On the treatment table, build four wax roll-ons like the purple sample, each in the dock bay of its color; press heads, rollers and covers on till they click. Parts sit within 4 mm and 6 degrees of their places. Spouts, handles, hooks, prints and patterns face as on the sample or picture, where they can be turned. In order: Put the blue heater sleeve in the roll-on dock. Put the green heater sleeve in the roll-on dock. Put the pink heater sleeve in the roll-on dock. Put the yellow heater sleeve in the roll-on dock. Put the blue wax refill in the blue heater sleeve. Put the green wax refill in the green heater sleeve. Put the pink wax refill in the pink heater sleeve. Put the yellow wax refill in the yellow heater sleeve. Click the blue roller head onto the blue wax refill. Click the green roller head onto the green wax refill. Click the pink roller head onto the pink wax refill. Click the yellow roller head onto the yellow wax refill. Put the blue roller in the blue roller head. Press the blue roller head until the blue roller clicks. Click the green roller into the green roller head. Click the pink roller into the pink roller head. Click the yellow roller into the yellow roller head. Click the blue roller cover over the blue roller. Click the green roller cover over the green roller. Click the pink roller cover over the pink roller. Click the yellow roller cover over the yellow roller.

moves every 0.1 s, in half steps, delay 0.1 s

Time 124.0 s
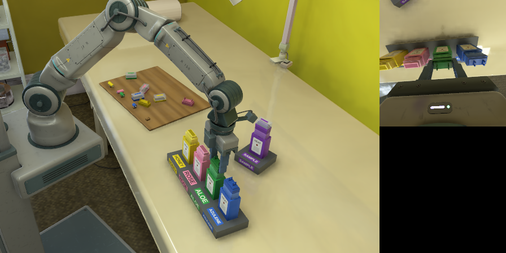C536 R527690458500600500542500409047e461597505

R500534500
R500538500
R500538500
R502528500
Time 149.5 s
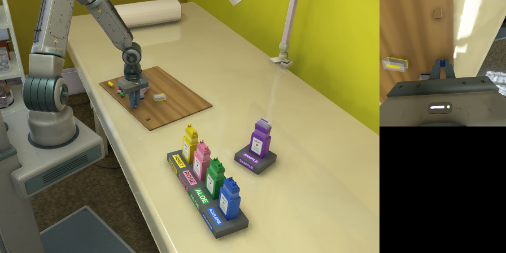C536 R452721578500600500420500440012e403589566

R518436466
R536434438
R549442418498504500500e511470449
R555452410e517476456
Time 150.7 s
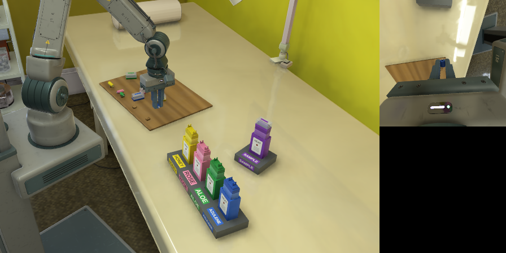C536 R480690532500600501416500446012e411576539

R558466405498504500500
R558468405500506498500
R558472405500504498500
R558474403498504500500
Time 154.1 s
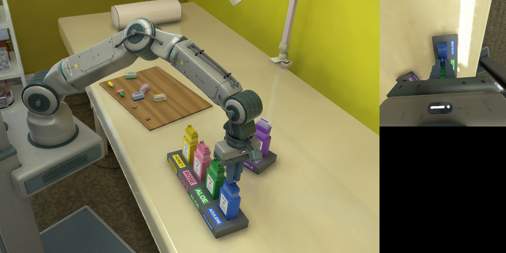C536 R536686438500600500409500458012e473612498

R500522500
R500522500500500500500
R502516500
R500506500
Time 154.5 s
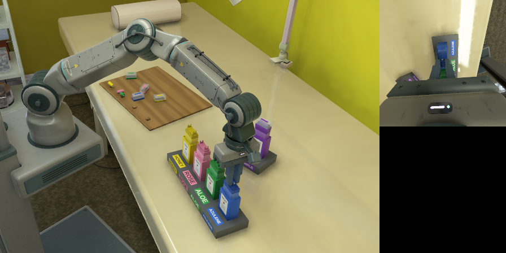C536 R536687438501600500409500458012e474613498

R500500500
hold
hold
R500500500500500500518
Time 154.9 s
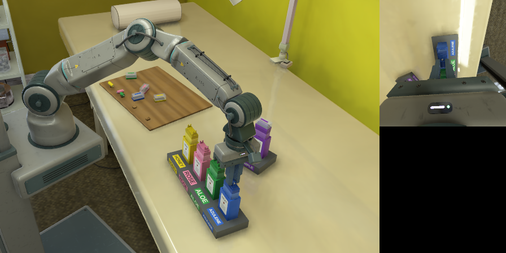C536 R536687438500600500409500458012e473612499

hold
hold
hold
R500494500
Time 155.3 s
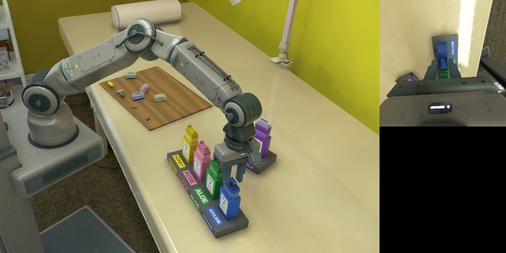C536 R536687438500600500409500458030e473612499

R500474502
R497454506
R479446532
R459456563500498500500
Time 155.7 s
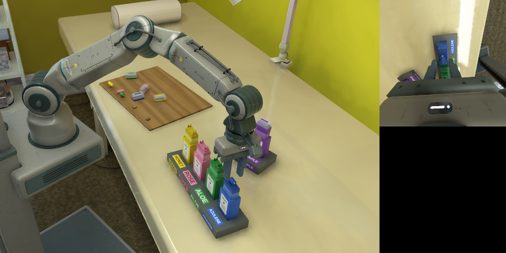C536 R535681439500600500409500459030e472611499

R445474588500496500500e450438580
R440494597e447444582
R440506597500496502500e442448577
R440506597e437448567
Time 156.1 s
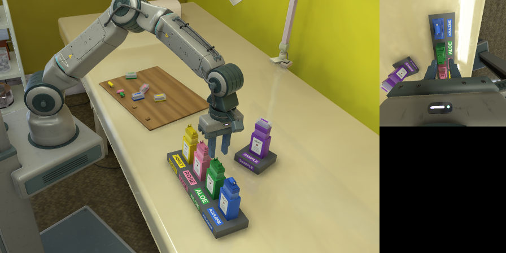C536 R524677457500600500410500457030e463598513

R438506597500496500500e432452560
R438508597500496500500
R438508599500496502500
R440508599500496502500
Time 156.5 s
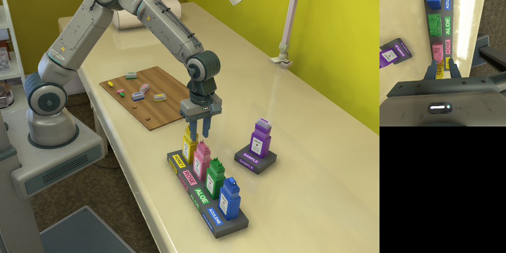C536 R512679477501600499411500454030e448588526

R440510597500496502500
R438512597502496500500
R440512597502496500500e426472522
R440514597500496502500
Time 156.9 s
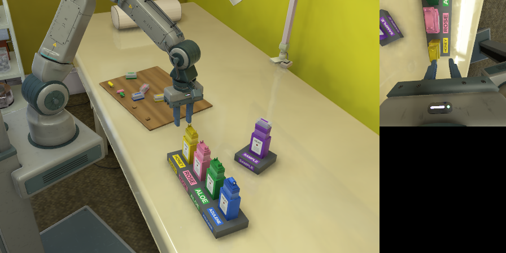C536 R499681498501600500413501451030e432580533

R440518599500496502500
R440520597500496500500
R440520595500496500500
R440522595500496502500
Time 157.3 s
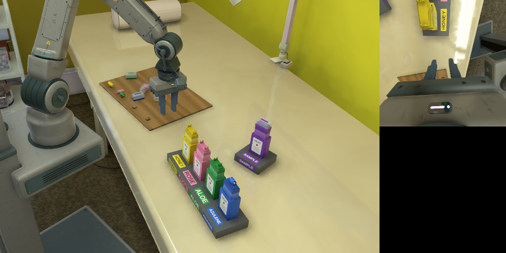C536 R488684515500600500414500449030e418576536

R440524597502496502500
R440526597502496500500
R440528597500496500500e460502522
R442530595500496500500e465508532
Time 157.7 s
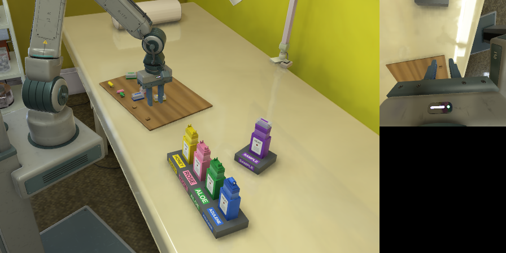C536 R475689538500600500416500446030e408574537

R442532595500496500500
R442532593502496502500
R442532595502496502500
R442534595500496500500
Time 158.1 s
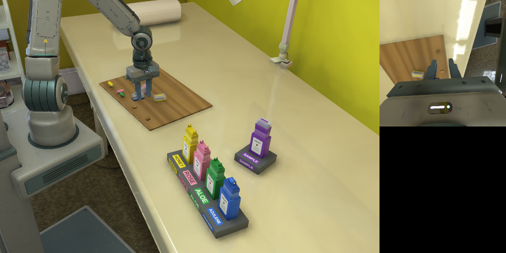C536 R463696557500600500417500444030e401576544

R442536593500496500500
R442536593502496500500
R442534593502496500500
R442534595502496500500
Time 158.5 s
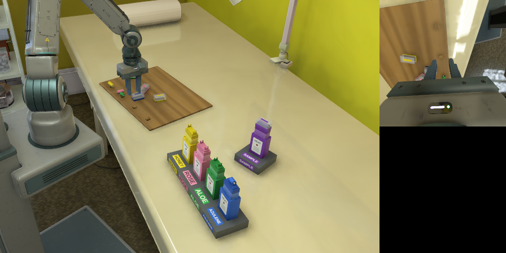C536 R451703577500600500419500442030e395580553

R442536595500496502500e463536552
R445538588e463540552
R457538567502498500500e474534543
R472534543502498500500
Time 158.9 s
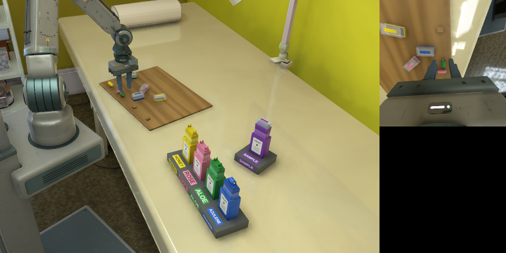C536 R439711595500600499420499440030e387588564

R488522519
hold
R500500500
hold
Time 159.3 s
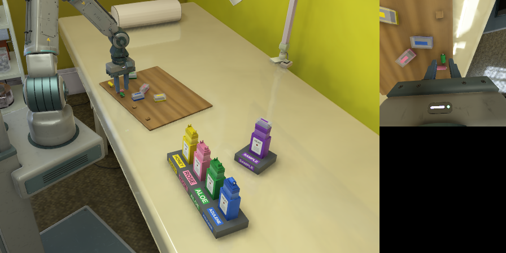C536 R437715599500600500421500439030e385591569

R502502500
R502512498
R502522496
R500526496500502500500
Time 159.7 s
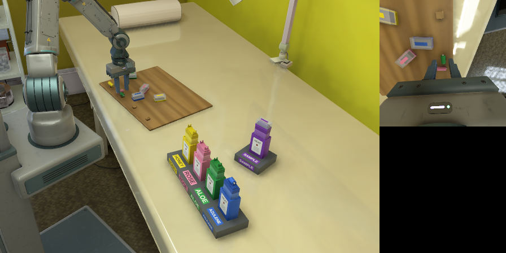C536 R437716599500600500420500439030e386592569

R500522498
R500516500
R500510500
hold
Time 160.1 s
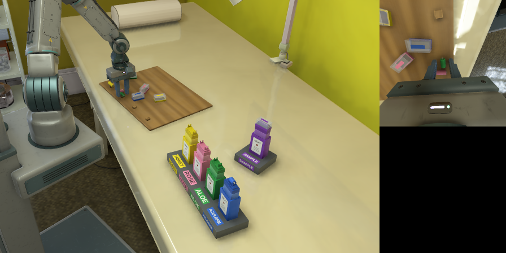C536 R437721599500600500420500440030e388594572

hold
R500500500500500500478
hold
hold
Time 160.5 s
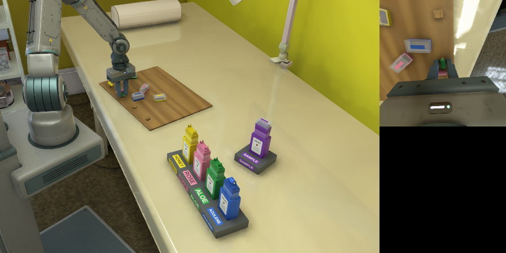C536 R437721599500600500420500440012e388594572

hold
hold
hold
R502476496
R507452489
